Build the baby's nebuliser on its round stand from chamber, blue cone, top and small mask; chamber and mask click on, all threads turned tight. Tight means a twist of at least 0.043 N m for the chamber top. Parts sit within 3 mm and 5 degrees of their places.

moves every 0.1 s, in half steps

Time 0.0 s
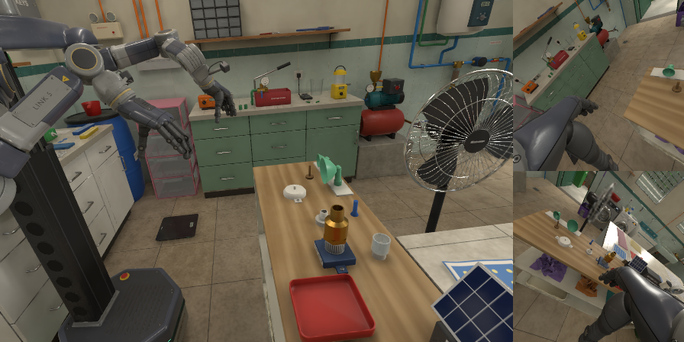C526 R439557399500600500600500496096t515488623i521606624m504606625r487607622l472604602e372548347 L468561493507599492456496410096t515512623i521394624m504394625r487393622l472396602e414496540

R498498501 L498498501
B502500497
B509498489
L498500501 B518496478
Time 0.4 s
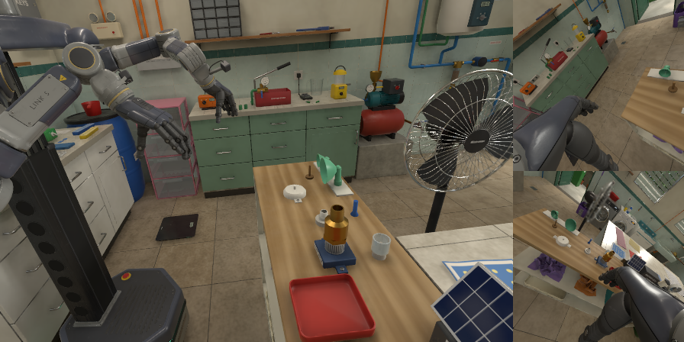C526 R439556396500600500600500494096t515488623i521606624m504606625r487607622l472604602e372548346 L470560490507599492454496411096t515512623i521394624m504394625r487393622l472396602e417496538

B526494468
B534492459
B541490451
B545489444
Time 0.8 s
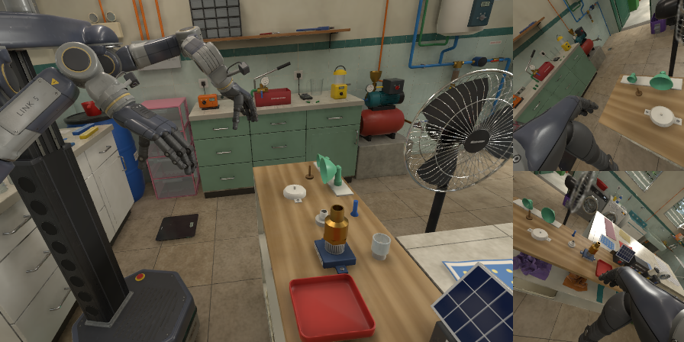C526 R446557380500600500599500483096t515488623i521606624m504606625r487607622l472604602e373548337 L487561469505599491445496417096t515512623i521394624m504394625r487393622l472396602e440496522

B548488439
R494498500 B551487436
B552487436
B551487437
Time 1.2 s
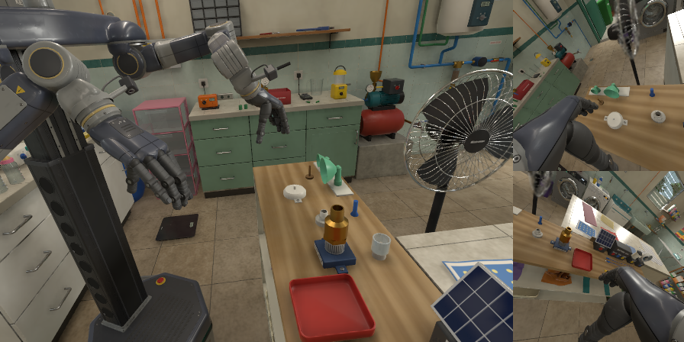C526 R450557347500600500593500462096t515488623i521606624m504606625r487607622l472604602e370548323 L510561426503599490428496431096t515512623i521394624m504394625r487393622l472396602e472496492

B548487439
B545488444
B540490450
B533492458
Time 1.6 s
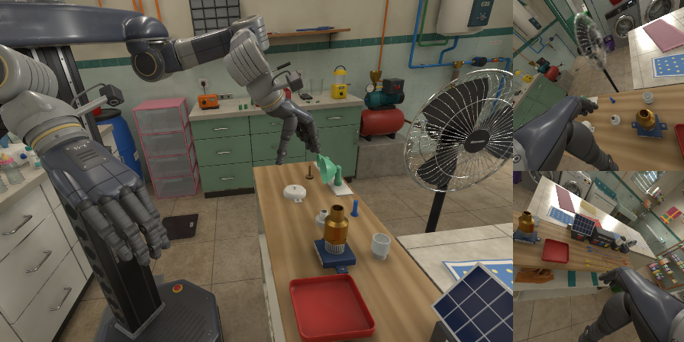C526 R449557321500600500585500447096t515488623i521606624m504606625r487607622l472604602e366548311 L520561389502600490418496444096t515512623i521394624m504394625r487393622l472396602e495496460

B526494467
B518497478
B510499488
hold
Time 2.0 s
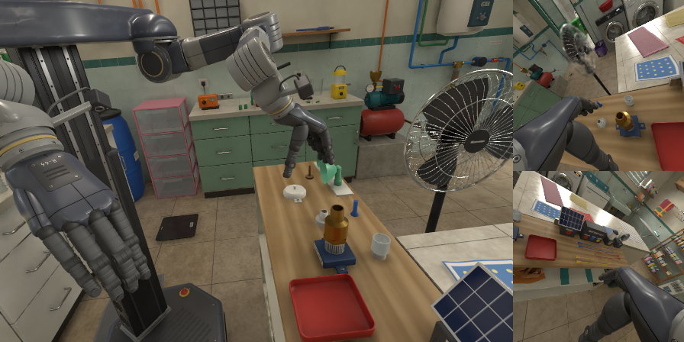C526 R447557312500600500582500442096t515488623i521606624m504606625r487607622l472604602e363548306 L523561376501600490414496449096t515512623i521394624m504394625r487393622l472396602e503496445

hold
hold
hold
hold
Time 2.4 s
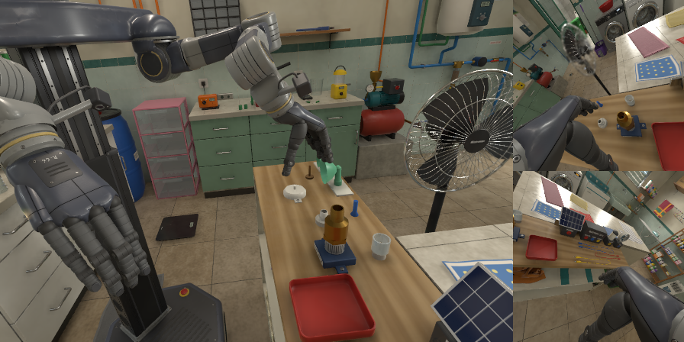C526 R447557313500600500582500442096t515488623i521606624m504606625r487607622l472604602e363548306 L522561377501599490414496448096t515512623i521394624m504394625r487393622l472396602e503496445

L520502504495502498500t500496501i500504501m500504500r500504500l500503502
L542502511487506494500t500489501i500512501m500512500r500512500l500509505
L565502518480508492500i500512501m500512500r500512500
L584504522476510491500t500487500i500512500m500512500r500512500l501509504e506510566
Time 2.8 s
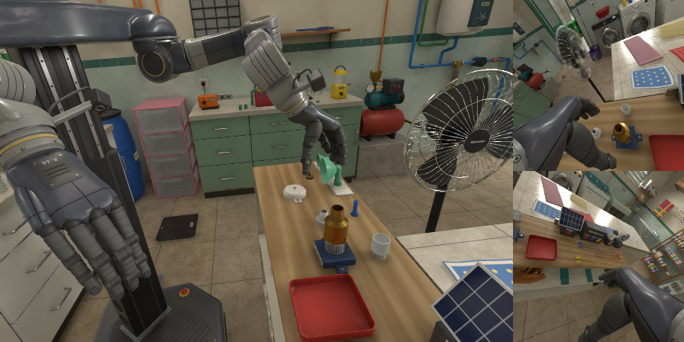C526 R447557313500600500582500443096t515488623i521606624m504606625r487607622l472604602e363548306 L531562378504598482412495452084t515503624i521405626m504404625r488403622l472403606e504497452

L593510523473512490500t500488500i500511500m500512500r500512500l501510503
L594518520473512488500t500495501i500502500m500502500r500506500l501506502
L591534517472512486500t501478499i500511500m500507500r500507500l500506501
L584548515470512487500t500498500i500500499m500501500e498552549
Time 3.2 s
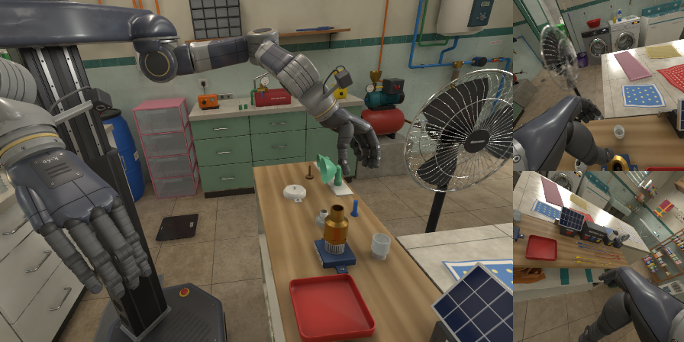C526 R448557313500600500582500442096t515488623i521606624m504606625r487607622l472604602e363548306 L554567382510591459407494463057t516486625i521416626m504413625r488414622l473413609e504504466

L568566512470512487500t501481498i500510500m500507500r500503500e494560542
L554582509472512486500t499506500i500499500m500503500e491576535
L534594505472512486500m500502500e486592526
L518600502471512489500e478600522
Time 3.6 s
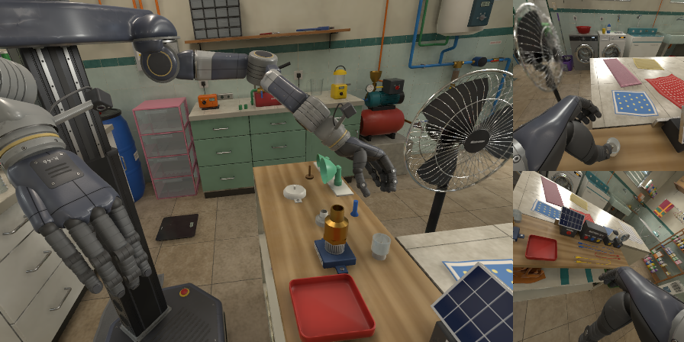C526 R447557313500600500582500442096t515488623i521606624m504606625r487607622l472604602e363548306 L565583383513581443404496472053t515485625i521418626m504417625r488416622l473414609e502520474

L506600500473512488500e469608515
L499596498475512488500e458616508
L497578497478510491500e458602500
L496558499483506495500e462578494
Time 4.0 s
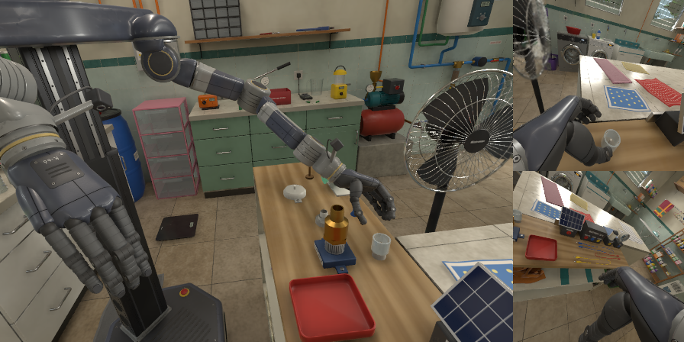C526 R448557313500600500582500442096t515488623i521606624m504606625r487607622l472604602e363548306 L566603381513567426402499482057t515489625i521417626m504417625r488416622l473414609e495542477

L496532501492502496500e477546493
Le492516494
hold
hold
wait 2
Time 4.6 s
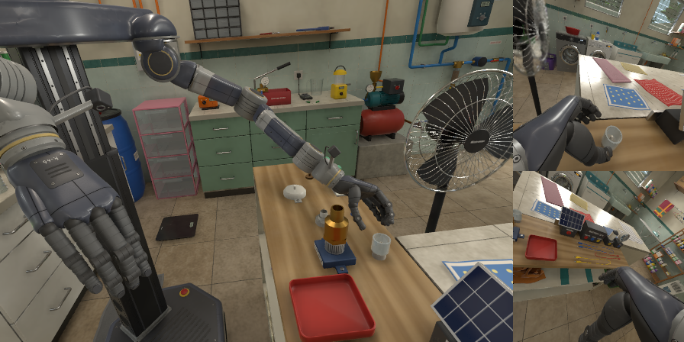C526 R448557313500600500582500442096t515488623i521606624m504606625r487607622l472604602e363548306 L566606381514565425402500482057t515489625i521417626m504417625r488416622l473414609e491547476

L496498501
hold
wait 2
L499506490
L499516479498500501500
